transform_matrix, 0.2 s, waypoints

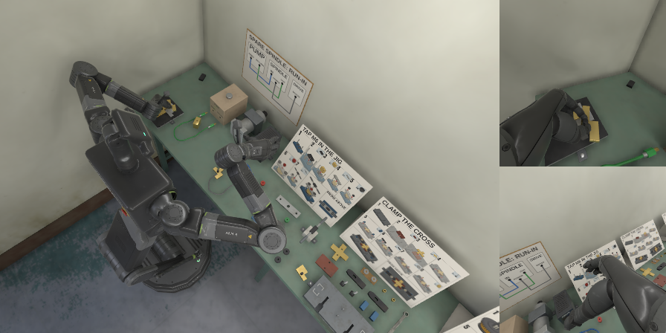R 432 -186 1304, 58 51 -64, 68 -73 4, 96, tips 15 -12 123, 21 106 124, 4 106 125, -13 107 122, -28 104 102. L 383 406 963, 59 -6 -80, -9 -100 1, 0, tips 15 -36 124, 16 -57 126, 7 -45 63, -10 -43 56, -22 -42 51. Base. Camera -118 -579 2282, 39 29 -87, 74 -67 10
right matrix: 0.446 0.680 0.582 0.432 0.457 -0.732 0.505 -0.186 0.770 0.041 -0.637 1.304; gripper: 0.096; thumb: 0.015 -0.012 0.123; index: 0.021 0.106 0.124; middle: 0.004 0.106 0.125; ring: -0.013 0.107 0.122; little: -0.028 0.104 0.102
left matrix: 0.799 -0.093 0.594 0.383 -0.068 -0.996 -0.065 0.406 0.597 0.011 -0.802 0.963; gripper: 0.000; thumb: 0.015 -0.036 0.124; index: 0.016 -0.057 0.126; middle: 0.007 -0.045 0.063; ring: -0.010 -0.043 0.056; little: -0.022 -0.042 0.051
base: 0.000 0.000 0.000

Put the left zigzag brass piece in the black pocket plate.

right matrix: 0.445 0.680 0.582 0.432 0.457 -0.732 0.506 -0.186 0.770 0.041 -0.637 1.304
left matrix: 0.799 0.061 0.598 0.386 0.053 -0.998 0.031 0.421 0.599 0.007 -0.801 0.958; thumb: 0.018 -0.052 0.119; index: 0.019 -0.040 0.119; little: -0.022 -0.041 0.051
